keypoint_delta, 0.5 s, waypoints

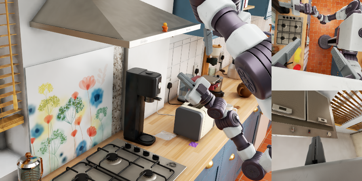R 194 381 1215, -78 -62 8, -54 61 -58, 0. L 271 211 861, 24 90 36, 73 7 -68, 104. Camera 1899, 2 36 93, 100 -5 0

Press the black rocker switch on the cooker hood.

R456454478524497559523478539 L500500499500500501500500501
